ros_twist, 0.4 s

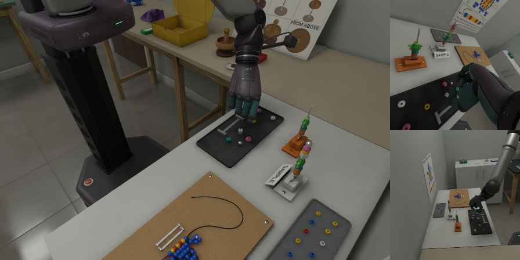R 641 101 77, 1 0 -100, 53 -85 0, 11, tips 17 29 106, 18 65 108, 6 43 74, -10 40 66, -21 39 60. Camera 842 -355 477, -48 55 -68, 78 63 -4

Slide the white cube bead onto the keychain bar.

twist: {linear: {x: -0.021, y: -0.003, z: -0.093}, angular: {x: 0.00, y: 0.01, z: -0.15}}
gripper: {position: 0.011}
thumb: {thumb_x: 0.000, thumb_y: 0.000, thumb_z: 0.000}
index: {index_x: 0.000, index_y: 0.000, index_z: 0.000}
middle: {middle_x: 0.000, middle_y: 0.000, middle_z: 0.000}
ring: {ring_x: 0.000, ring_y: 0.000, ring_z: 0.000}
little: {little_x: 0.000, little_y: 0.000, little_z: 0.000}
